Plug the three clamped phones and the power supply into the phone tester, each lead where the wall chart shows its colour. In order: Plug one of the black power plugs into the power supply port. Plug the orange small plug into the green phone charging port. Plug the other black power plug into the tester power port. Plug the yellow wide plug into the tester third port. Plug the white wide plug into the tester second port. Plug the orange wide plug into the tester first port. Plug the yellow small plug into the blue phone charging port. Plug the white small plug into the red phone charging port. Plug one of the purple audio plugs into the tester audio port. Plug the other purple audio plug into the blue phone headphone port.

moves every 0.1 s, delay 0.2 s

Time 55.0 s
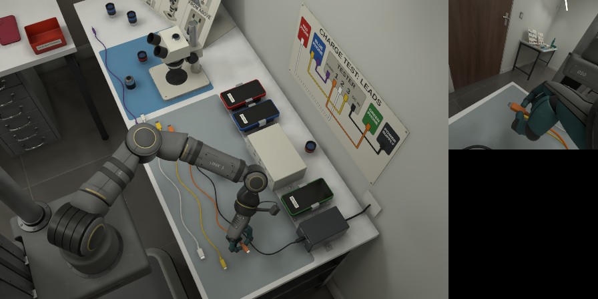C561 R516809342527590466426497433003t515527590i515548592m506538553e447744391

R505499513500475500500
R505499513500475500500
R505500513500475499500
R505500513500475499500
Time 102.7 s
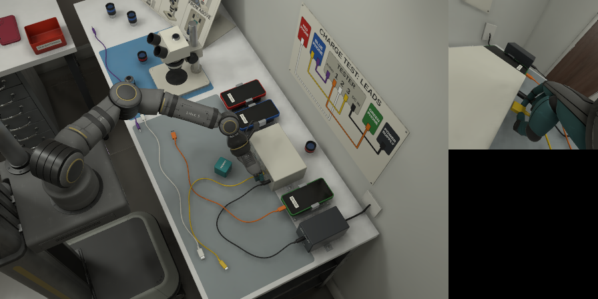C561 R530821404525597500537490408004t512527591i515551593m506538553e432755431

R504500502500500499500
hold
hold
hold
hold
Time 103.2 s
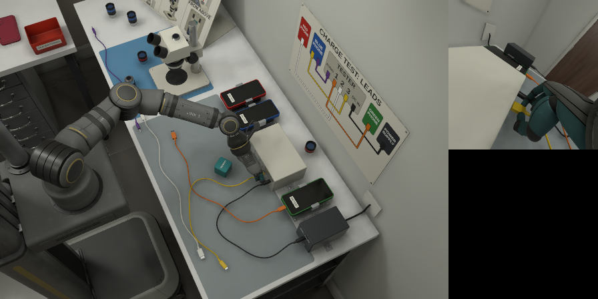C561 R530822404525597499537489408004t512527591i515551593m506538553e432756431

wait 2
R504500504500500500500i508472473
R504501505
R504501506499501500500
R505502506
hold
R506501504499500499500
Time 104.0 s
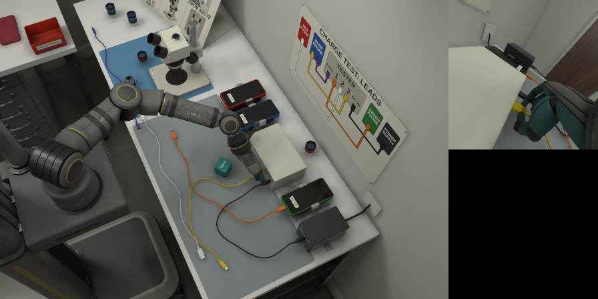C561 R530822405525597498536489407004t512528590i515551593m506538553e432757430

R507500504
hold
R506499503
R505498503
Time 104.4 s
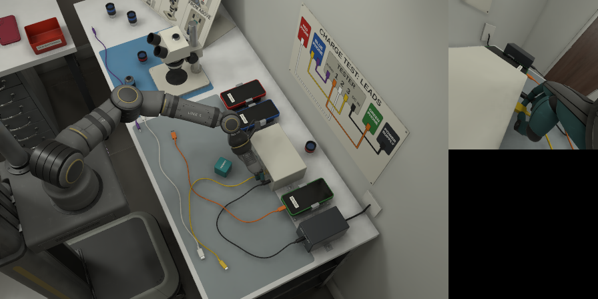C561 R531822405526597497535488407004t512528590i515551594m506538553e433758430

R506499504
hold
R506500505
R505500506t509527479
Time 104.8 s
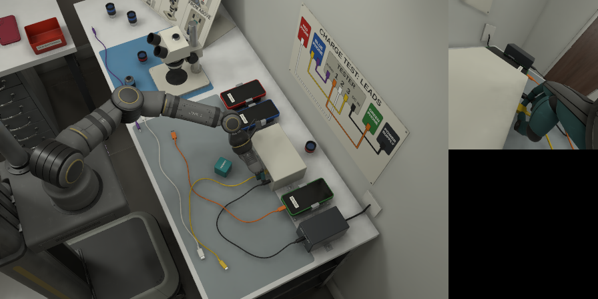C561 R531822405526597497535487407004t511528590i515551594m506538553e433758430

hold
R506500505
R506500504
hold
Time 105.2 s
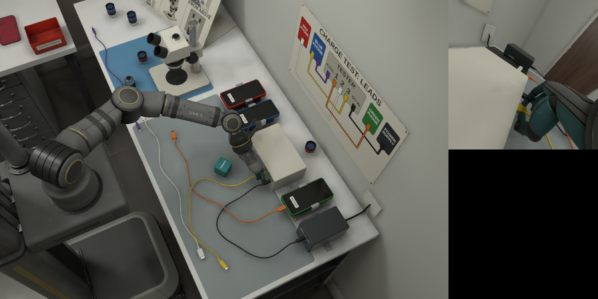C561 R531822406526597496534487407004t512528590i515552594m506538553e433758429

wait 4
R504500502498499499500t504516491i504482489
R503500501496499498500t501500500i500499500
R502500501493499496500t500499500i500501500
R501500501491499495500t501498500i500502500
